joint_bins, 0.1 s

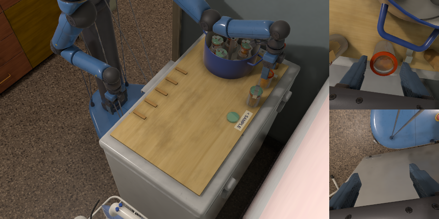R joints 0 -44 139 0 -95 0, 174 -215 718, 0 0 -100, 0 100 0, 94. L joints -1 58 57 0 -112 1, 725 201 956, 7 0 -100, 0 100 0, 64. Torso joints 571. Base. Camera 921 -814 2000, -35 46 -82, 80 59 -1

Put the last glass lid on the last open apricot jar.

128 128 128 128 128 128 255 126 123 142 126 129 127 175 128 128 128 128
